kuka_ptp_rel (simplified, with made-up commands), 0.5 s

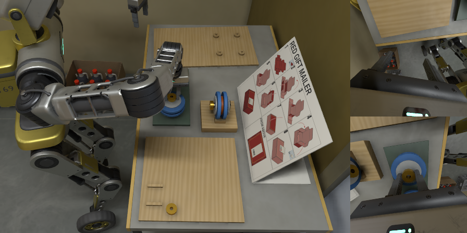R joints 112 26 -120 101 -73 68 166, 431 -99 92, -1 0 -100, -99 17 1, 32. L joints 104 70 -99 110 -84 92 5, 400 322 141, 0 0 -100, -58 -82 0, 83. Torso joints 416. Base. Camera 269 -777 909, 15 58 -80, 97 -25 0

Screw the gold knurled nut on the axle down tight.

R: PTP_REL {A1 -0.82, A2 0.42, A3 1.12, A4 0.10, A5 -0.92, A6 0.88, A7 -10.72}
R: GRIP(44.5)
